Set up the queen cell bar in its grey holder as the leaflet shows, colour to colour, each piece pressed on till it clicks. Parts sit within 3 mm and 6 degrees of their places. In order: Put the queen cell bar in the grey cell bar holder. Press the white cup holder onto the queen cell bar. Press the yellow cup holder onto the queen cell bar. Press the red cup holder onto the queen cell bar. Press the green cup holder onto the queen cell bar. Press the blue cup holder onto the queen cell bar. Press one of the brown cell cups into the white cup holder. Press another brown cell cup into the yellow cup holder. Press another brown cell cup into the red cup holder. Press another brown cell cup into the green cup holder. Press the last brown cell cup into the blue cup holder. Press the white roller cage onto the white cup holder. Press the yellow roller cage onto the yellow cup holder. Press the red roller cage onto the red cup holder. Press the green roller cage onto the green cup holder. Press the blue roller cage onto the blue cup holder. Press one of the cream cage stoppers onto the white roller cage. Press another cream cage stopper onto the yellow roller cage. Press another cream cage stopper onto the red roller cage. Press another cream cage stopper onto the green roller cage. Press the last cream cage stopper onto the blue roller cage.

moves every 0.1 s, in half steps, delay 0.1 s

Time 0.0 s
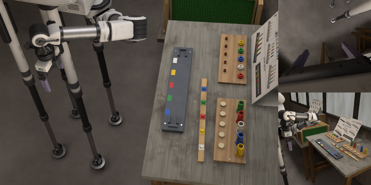C551 R396801514500600500530500595110e477769545

hold
B501498501
B503494502
B505487504
B508480506
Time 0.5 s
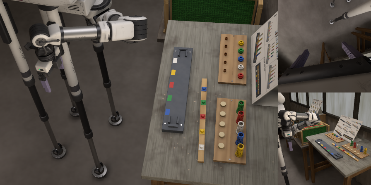C551 R397800513500600500530500595110e477769545

B510474509
B513469511
B515465512
B516462513
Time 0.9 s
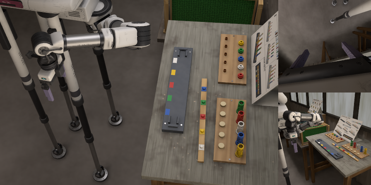C551 R401800501500600500527500596110e480769536

B517460513
B517458514
B517458514
B517459514
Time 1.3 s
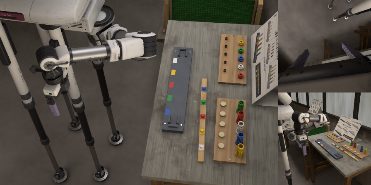C551 R408801484500600500523500597110e485769522

B516461513
B515464512
B513468511
B511474509
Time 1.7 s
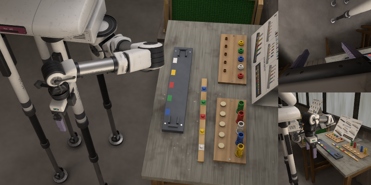C551 R415801468500600500520500598110e491769509

B509479507
B506485505
B503491503
hold
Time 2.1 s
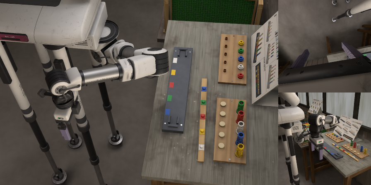C551 R419801460500600500518500598110e494769501

hold
hold
hold
hold
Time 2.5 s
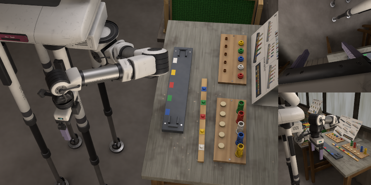C551 R419801460500600500518500598110e495769501

R515504506500494500460
R535508516500488500460
R563512525500480500460
R584518533500474500500
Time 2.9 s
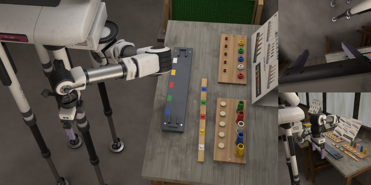C551 R423802462500600499512501599108e498770503

R598522538503468500460
R603522541503466500464
R603522541500464500500
R605522543500464500500
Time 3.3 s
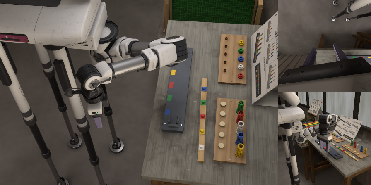C551 R444806469500600500489500599051e512773518

R606522541502464499500
R605522540502466499500
R605524540502466499500
R605524543502464499500e522506612
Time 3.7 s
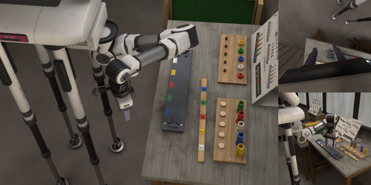C551 R469812479500600500461500592050e525781544

R605522543500464500500e510498614
R603522541500464500500
R605524540500464500500
R606524539502464499500e495506591
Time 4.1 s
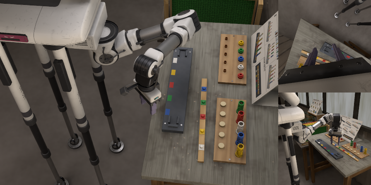C551 R488816486499600500440500580050e527782562

R605524540500464497500e485492588
R603526541500464497500e485498578
R603532541500466500500
R600538541500466500500
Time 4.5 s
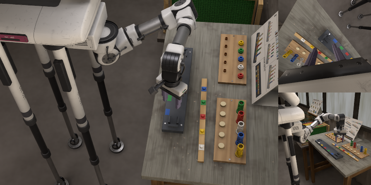C551 R511821494500600500422500562050e526783580

R598544538500464500500
R594550536502464499500
R587564533502464499500
R575576530500466497500
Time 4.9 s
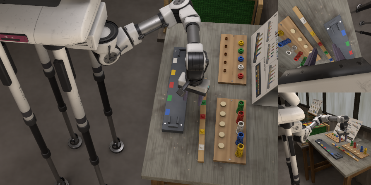C551 R533833503499600500407499537050e524790591

R552588521499468498500
R529590511499470498500
R511572504500476500500
R503548500502484499500
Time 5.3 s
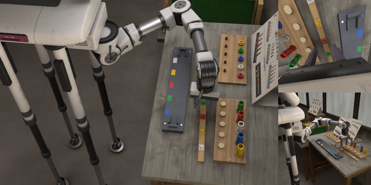C551 R541849506499600500402499518050e525796595

R499526498
R499510498499498498500
R500502500
hold
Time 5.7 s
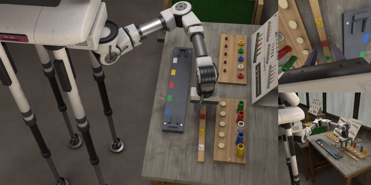C551 R541854506500600500401500513050e525799595

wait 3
R500510500
R500522500
R499536498
R499544498
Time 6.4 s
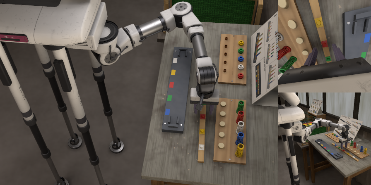C551 R541856506500600500401500513050e525800595

R499540498
R499530498
R500518500
R500510500
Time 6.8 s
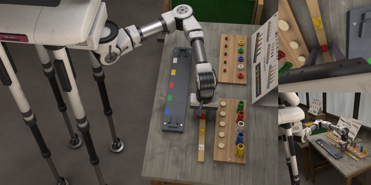C551 R541865506500600500401500513050e526804595

hold
R500502500
R500500500500500500463
hold
hold
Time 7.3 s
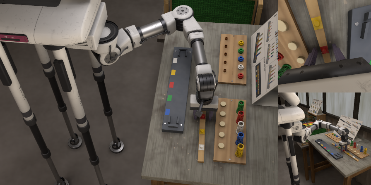C551 R541865506500600500401500513050e526805595

hold
hold
hold
hold
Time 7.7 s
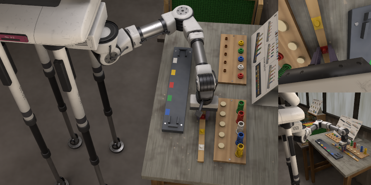C551 R541865506500600500401500513024e526805595

hold
R500488500
R501472502
R499454506
R495442509500498500500
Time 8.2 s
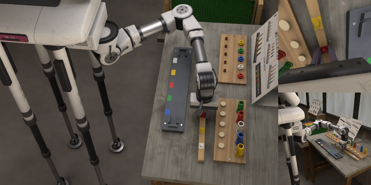C551 R541862506500600500401500513023e525803595

R491434515500490500500
R489432521501478502500
R487442525501464502500e484472522
R485458527500454500500
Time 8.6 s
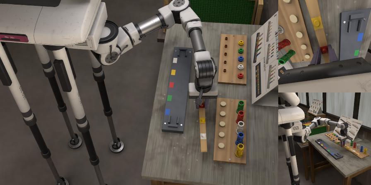C551 R539848510500600500400500502023e523796598

R485478527500446500500
R484492528500440500500
R485500527500438500500
R485500527501438502500
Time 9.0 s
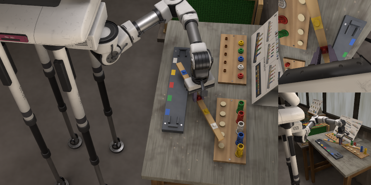C551 R536844515500600500408500462023e519792603

R484500528501438502500
R485500530500436500500
R484500528500436500500
R484500528500438500500
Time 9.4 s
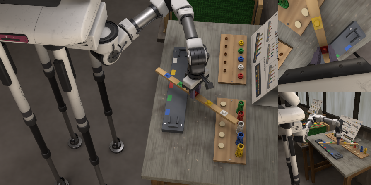C551 R532844522500600500439500421023e513787610

R485500527500438500500
R487498528500438500500
R484498528501436502500
R484500528501436502500e473482521
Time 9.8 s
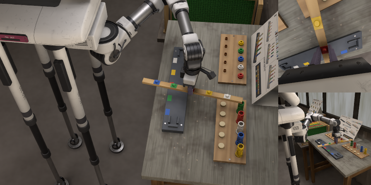C551 R529844527500600500475500403023e509783614

R484500528500438500500e478504527
R487498528500438500500e482518529
R485500527500438500500e477506526
R484500528501436502500e472488522
